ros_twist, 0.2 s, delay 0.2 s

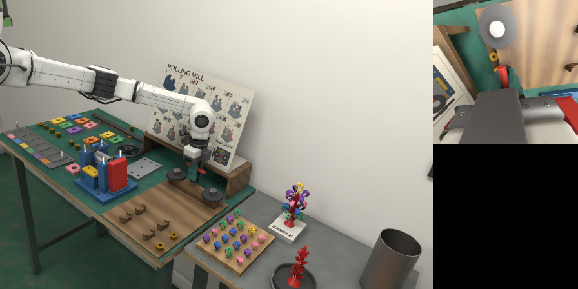R 889 -131 90, 0 0 -100, -99 -14 0, 17. Base. Camera 179 -851 741, 66 59 -46, 71 -70 12

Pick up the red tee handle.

twist: {linear: {x: -0.014, y: 0.029, z: 0.103}, angular: {x: -0.03, y: -0.02, z: 0.04}}
gripper: {position: 0.000}
cmd_vel: {linear: {x: 0.000, y: 0.000}, angular: {z: 0.00}}
